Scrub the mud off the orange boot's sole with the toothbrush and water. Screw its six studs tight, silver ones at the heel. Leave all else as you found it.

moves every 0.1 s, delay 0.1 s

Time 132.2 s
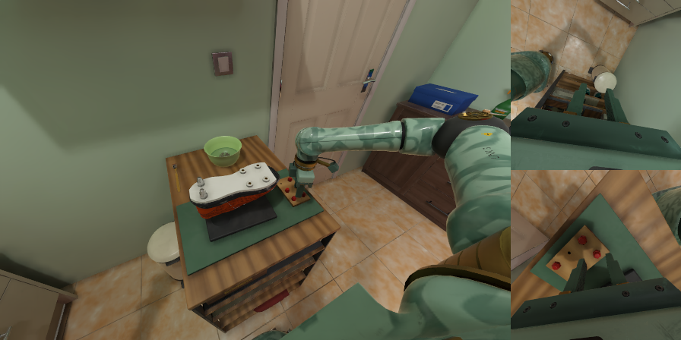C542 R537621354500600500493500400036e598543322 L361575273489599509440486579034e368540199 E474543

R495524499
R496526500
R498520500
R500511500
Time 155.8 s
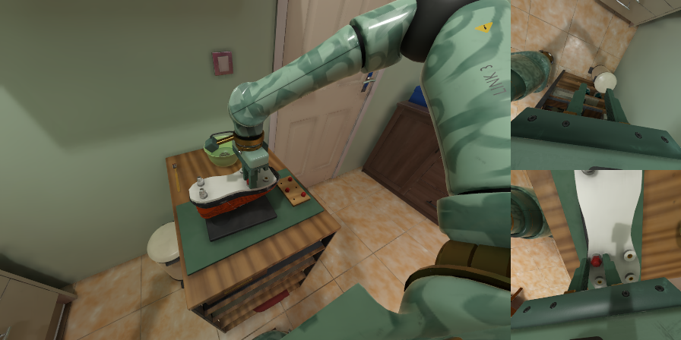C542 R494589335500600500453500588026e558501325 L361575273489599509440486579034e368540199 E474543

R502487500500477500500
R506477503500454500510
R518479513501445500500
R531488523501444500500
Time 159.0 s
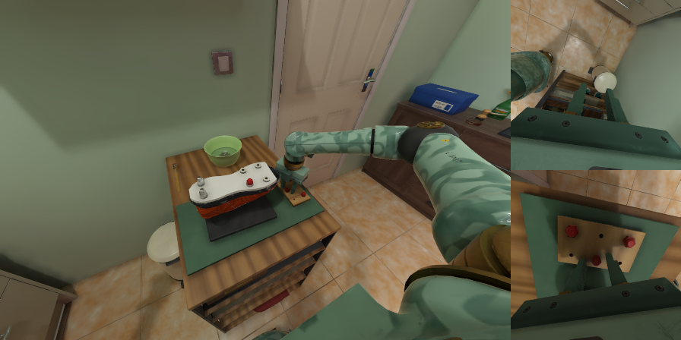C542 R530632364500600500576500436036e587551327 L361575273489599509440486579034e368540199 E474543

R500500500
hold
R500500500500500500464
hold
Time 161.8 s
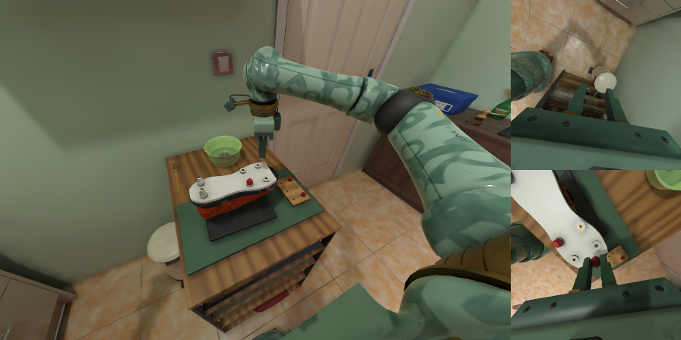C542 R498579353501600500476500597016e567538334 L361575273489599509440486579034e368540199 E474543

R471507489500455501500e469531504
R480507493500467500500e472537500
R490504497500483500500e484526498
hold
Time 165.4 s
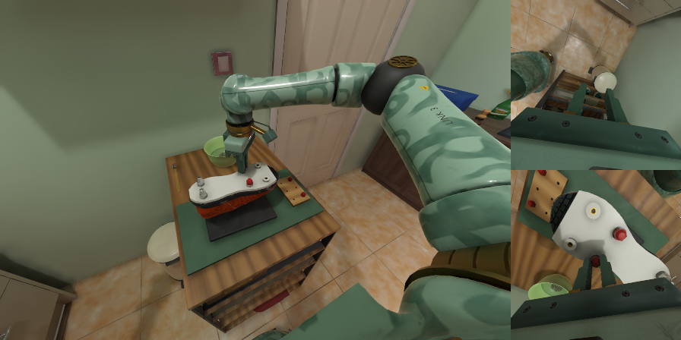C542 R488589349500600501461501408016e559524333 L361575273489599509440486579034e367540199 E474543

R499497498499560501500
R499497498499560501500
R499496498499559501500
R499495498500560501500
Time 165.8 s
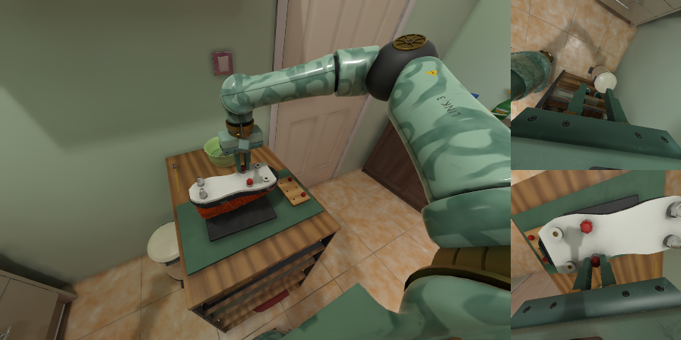C542 R488589349500600500404500472016e557517332 L361575273489599509440486579034e368540199 E474543

R499495499500560500500e495486495
R499494499499560500500e497492497
R499493499500555501500e498492497
R499493499500535501500e500495498
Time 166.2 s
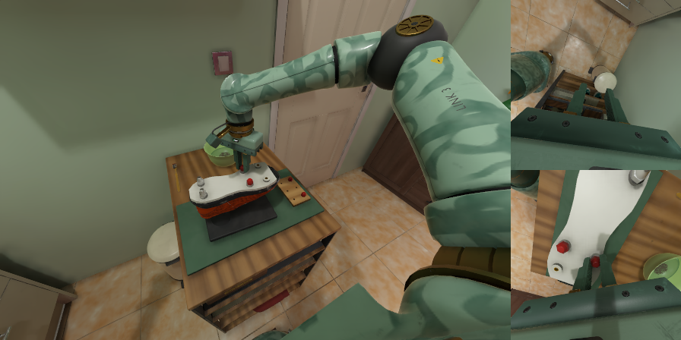C542 R488589349500600500423500564016e555511329 L361575273489599509440486579034e368540198 E474543

R499493498500514501500e500497499
hold
hold
R499495498500499501510
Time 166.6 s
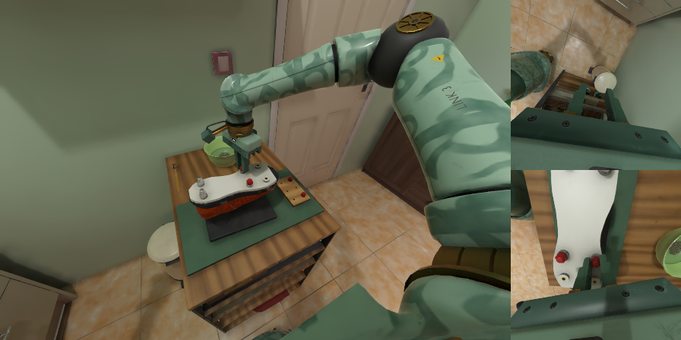C542 R488589349500600500432500573016e555511329 L361575273489599509440486579034e368540198 E474543

R499496498
R501499499
R502502500500496500500
R501501500500475499500
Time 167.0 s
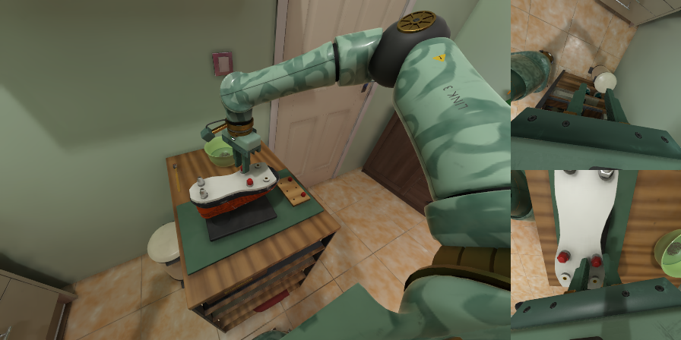C542 R488588349500600500431500573026e555511330 L361575273489599509440486579034e368540199 E474543

R501500499500452499500
R500500500500442500500
R501500500500440500500
R501500500500440500500
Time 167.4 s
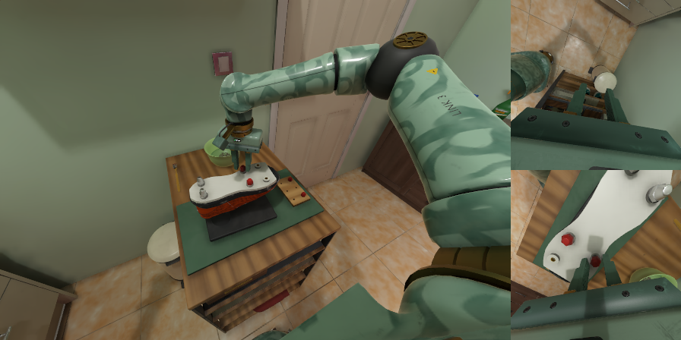C542 R488588349500600500400500500026e557518332 L361575273489599509440486579034e368540199 E474543

R500500500501441500500
R500500499501441500500
R500500499500440500500
R501500500500440500500
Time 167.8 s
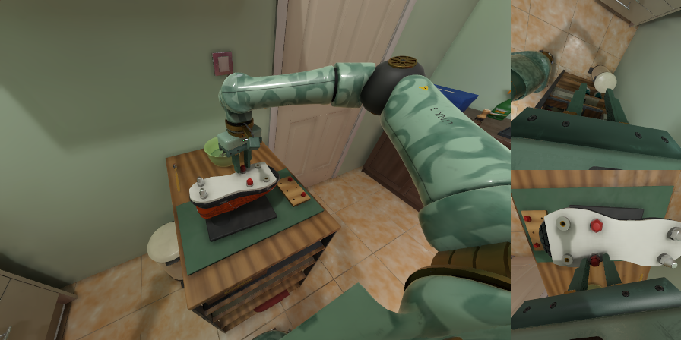C542 R488588349500600500438500422026e559526334 L361575273489599509440486579034e368540199 E474543

R501500500500441500500
R500500499500441500500
R500499499501440500500
R500499500501440500500
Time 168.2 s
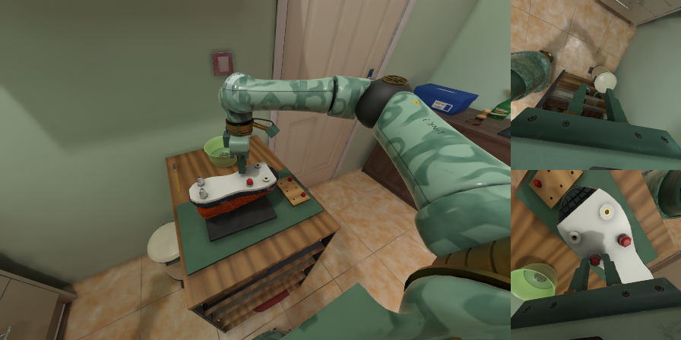C542 R488588349500600500520500402026e560533335 L361575273489599509440486579034e368540199 E474543

R501500500501439500500
R500500500500439500500
R500500499500439500500
R500500499501441500500
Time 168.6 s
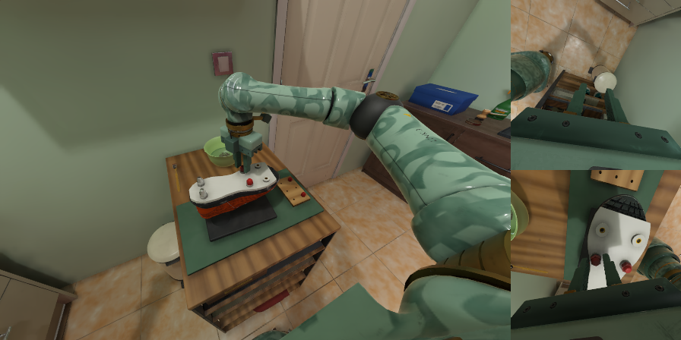C542 R488588349500600500585500447026e559539335 L361575273489599509440486579034e368540199 E474543

R500500499501441500500
R501500500500440500500
R501500500500440500500
R500499499501441500500
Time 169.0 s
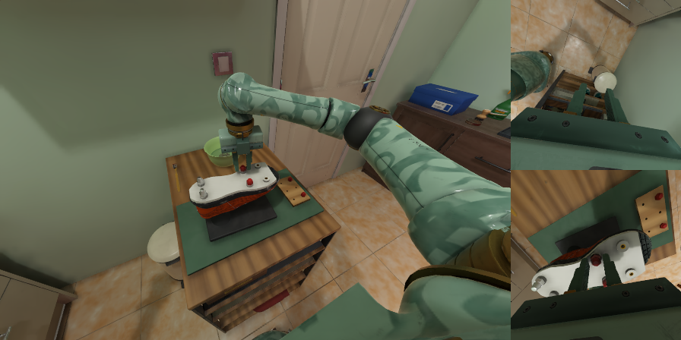C542 R488589349500600500595500532026e559545335 L361575273489599509440486579034e368540199 E474543

R500499499501440500500
R500500500501441500500
R500500500500439500500
R501500500500440500500
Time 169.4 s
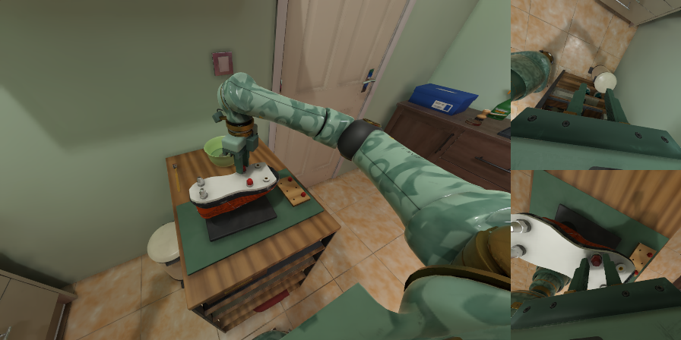C542 R488589349500600500523500597026e556554334 L361575273489599509440486579034e368540199 E474543

R501500499500440500500
R500500499501441500500
R500500500501445500500
R500500500500465499500
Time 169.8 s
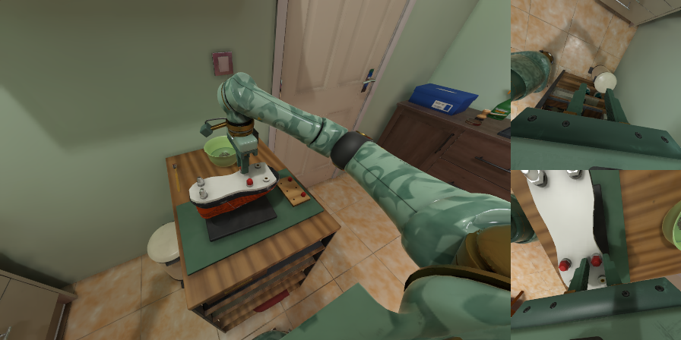C542 R488589349500600500449500586026e554559333 L361575273489599509440486579034e368540199 E474543

R500500499500487499474
R500499499500498500500
hold
hold
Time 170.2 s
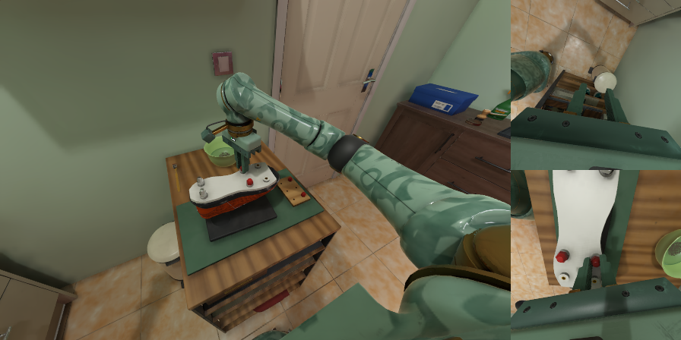C542 R488589349500600500431500573016e553561333 L361575273489599509440486579034e368540199 E474543

hold
hold
R501499499500525500500
R501499499500550500500
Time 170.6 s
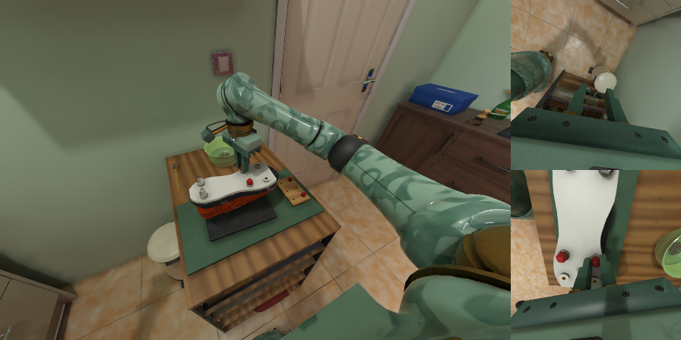C542 R488589349500600500443500582016e554560333 L361575273489599509440486579034e368540199 E474543

R501499499500559500500
R501499499500560500500
R501499499500560500500
R501499499499561500500
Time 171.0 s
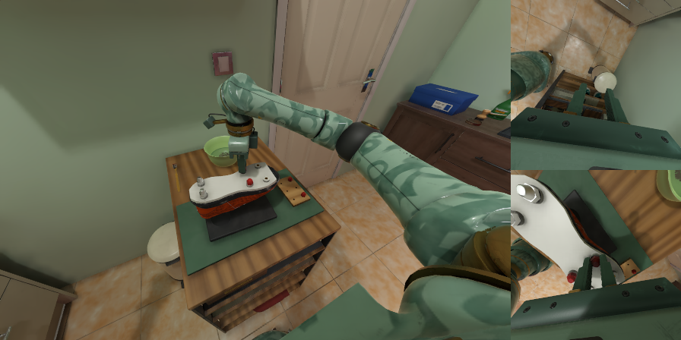C542 R488589349500600500526500596016e557552334 L361575273489599509440486579034e368540199 E474543

R501499498499561500500
R501499498500562500500
R501499498499561500500
R500499498499560500500e501487501
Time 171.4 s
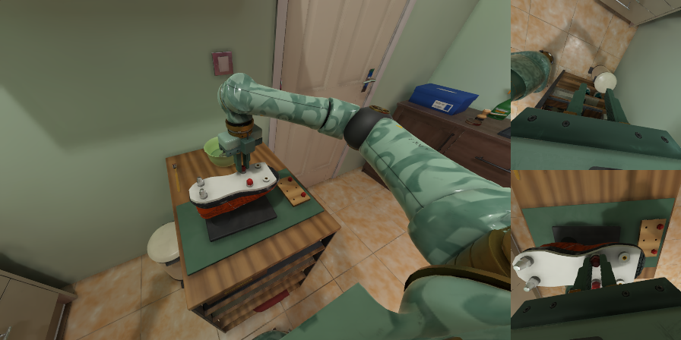C542 R488589349500600501587500548016e558545335 L361575273489599509440486579034e368540199 E474543

R500499498499560500500
R500499497499561501500
R500499497499561501500
R500499497499561500500
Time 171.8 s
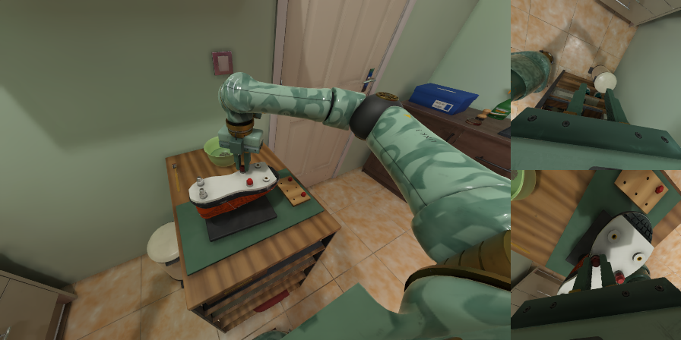C542 R488589349500600501588500452016e560537335 L361575273489599509440486579034e368540199 E474543

R499500498499560500500
R499500498499561501500
R499500498499561501500
R499500498499560500500
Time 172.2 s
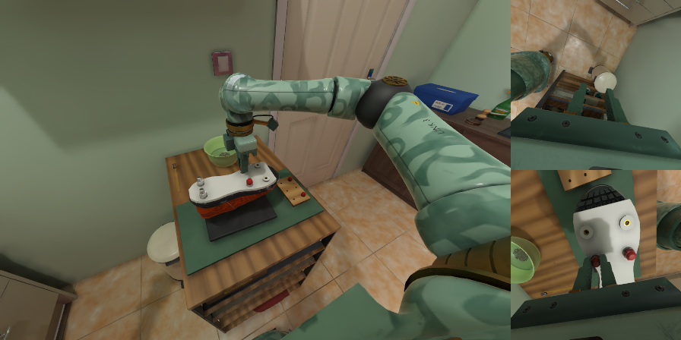C542 R488589349500600501528501404016e560532335 L361575273489599509440486579034e367540199 E474543

R499500498499561500500
R498500498499560501500
R498500499499560501500
R498500499499560501500
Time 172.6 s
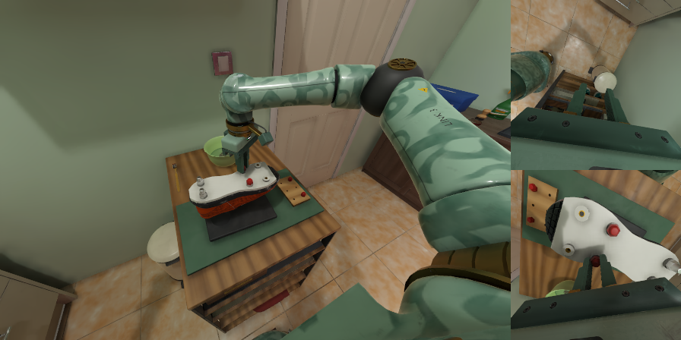C542 R488589349500600500442500418016e559525334 L361575273489599509440486579034e367540199 E474543

R499500499500560501500
R499500499500560500500
R499500499499561500500
R499500499500560501500
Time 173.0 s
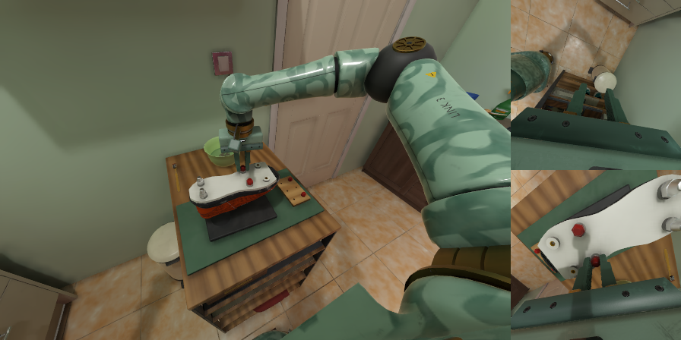C542 R488589349501600500400501494016e557518332 L361575273489599509440486579034e367540199 E474543

R499500499500560501500e491479493
R499500499499556501500
R499500499499535500500
R500500499500512500510
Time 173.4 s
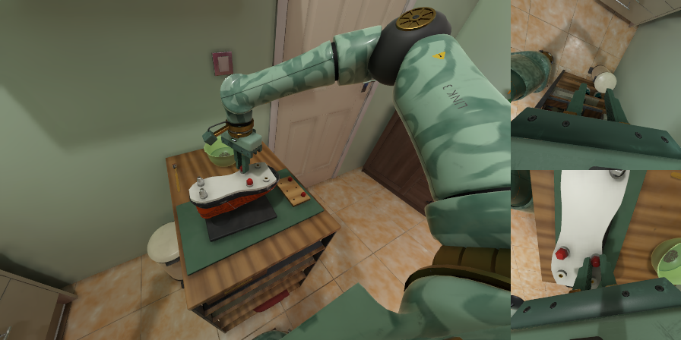C542 R488589349500600500430500572016e554509329 L361575273489599509440486579034e368540199 E474543

hold
hold
hold
hold
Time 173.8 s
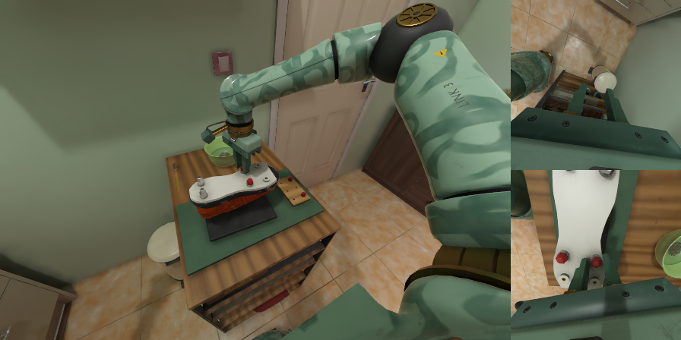C542 R488589349500600500431500573026e554509329 L361575273489599509440486579034e368540199 E474543

hold
R500499500500476500500
R500499500500451500500
R501500500500440500500
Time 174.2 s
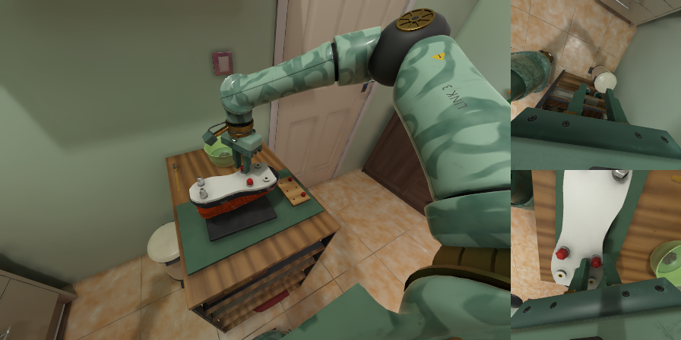C542 R488589349500600500410500545026e555512330 L361575273489599509440486579034e368540199 E474543

R501500500500440500500
R500500499501440500500
R500500499501439500500
R501500500500439500500
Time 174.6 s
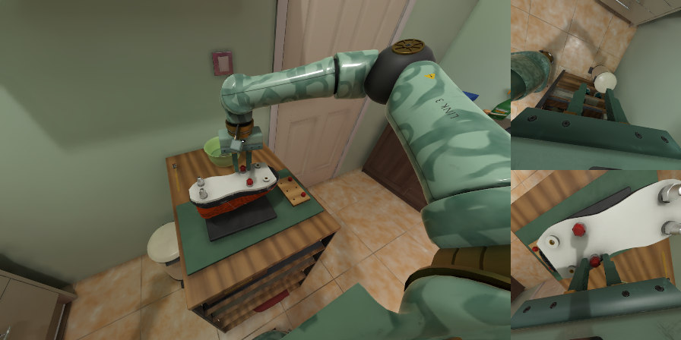C542 R488589349500600500405500468026e557519332 L361575273489599509440486579034e368540199 E474543

R501500500500439500500
R500500500501440500500
R500500499501441500500
R500500499500440500500
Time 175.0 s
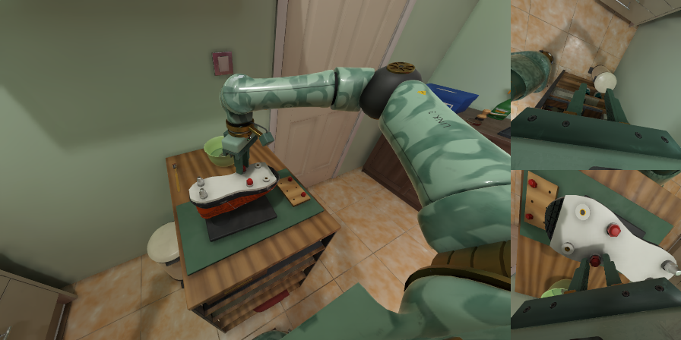C542 R488589349500600500477500403026e560528334 L361575273489599509440486579034e368540199 E474543

R500500500500440499500
R500500500501439500500
R500499499501441500500
R501500499500440500500
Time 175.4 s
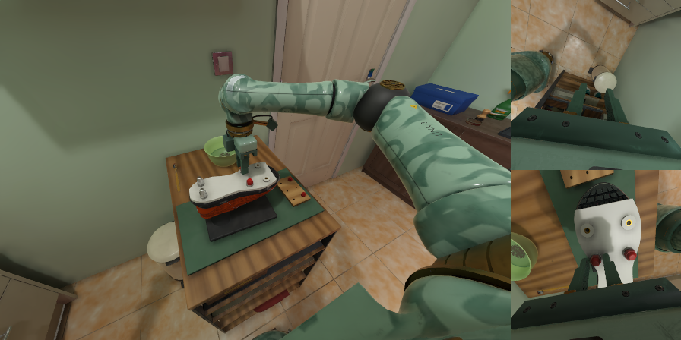C542 R488589349500600500552500415026e560534335 L361575273489599509440486579034e368540199 E474543

R501500500500440500500
R500500500501439500500
R500500499501440500500
R500500499501440500500
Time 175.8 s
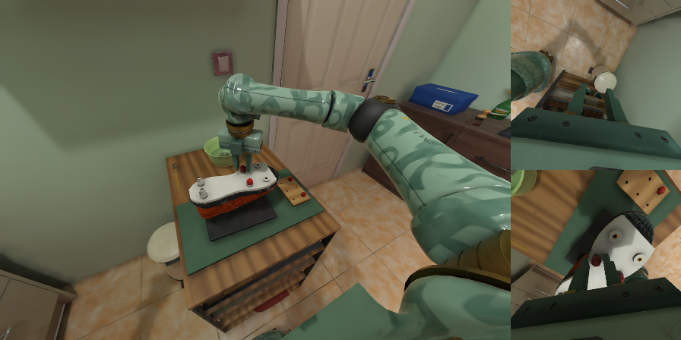C542 R488589349500600500600500499026e559542335 L361575273489599509440486579034e368540199 E474543

R500500500500440500500
R501500500500439500500
R501500499501441500500
R500500499501441500500
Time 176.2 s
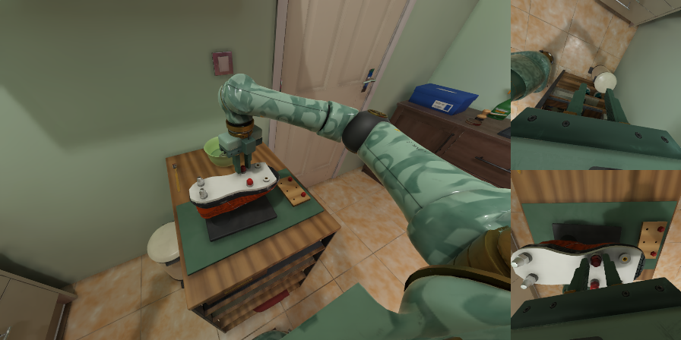C542 R488589349500600500571500570026e558548335 L361575273489599509440486579034e368540199 E474543

R500499500500440500500
R500499500500440500500
R500500499501440500500
R501500499501440500500
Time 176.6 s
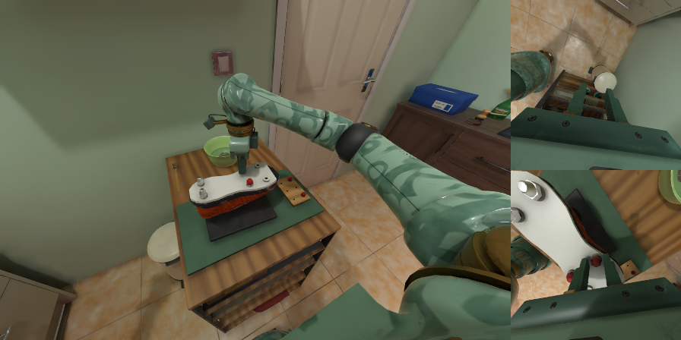C542 R488589349500600500479500598026e556556334 L361575273489599509440486579034e368540199 E474543

R501500500500444499500
R500500500500464499500
R500500500500487500474
hold
